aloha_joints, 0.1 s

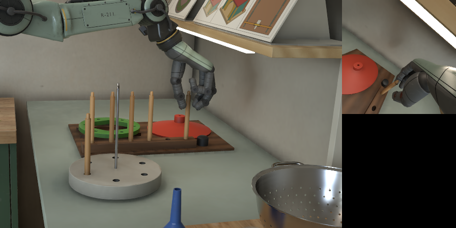R joints -14 57 40 -11 -62 19, 888 179 134, 0 0 -100, 100 -5 0, 19, tips 19 37 149, 30 75 150, 8 75 150, -13 48 80. Torso joints 733. Base. Camera 396 -1017 436, 33 91 -25, 94 -33 5
[-0.239, 0.998, 0.696, -0.199, -1.081, 0.331, 0.16, 0.019, 0.037, 0.149, 0.030, 0.075, 0.150, 0.008, 0.075, 0.150, -0.013, 0.048, 0.080, 0.733, 0.000, 0.000, 0.000]

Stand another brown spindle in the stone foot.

[-0.257, 1.017, 0.656, -0.213, -1.063, 0.356, 0.16, 0.019, 0.037, 0.149, 0.030, 0.075, 0.150, 0.008, 0.075, 0.150, -0.013, 0.048, 0.080, 0.733, 0.000, 0.000, 0.000]
